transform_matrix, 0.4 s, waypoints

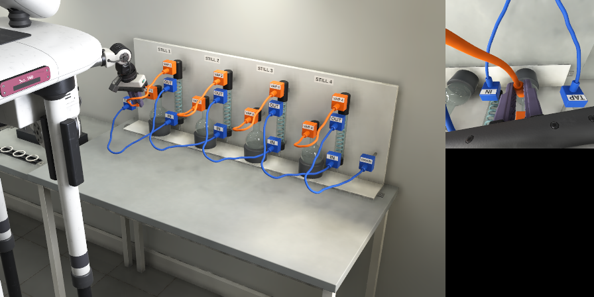R 819 185 186, 32 -4 -95, -17 98 -10, 14. Base. Camera -763 -1127 999, 77 46 -44, 51 -86 1
matrix: -0.932 -0.165 0.322 0.819 -0.187 0.982 -0.039 0.185 -0.310 -0.096 -0.946 0.186; gripper: 0.014
base: 0.000 0.000 0.000

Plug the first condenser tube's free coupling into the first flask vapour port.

matrix: -0.867 -0.009 0.498 0.839 -0.014 1.000 -0.007 0.187 -0.497 -0.013 -0.867 0.194; gripper: 0.000
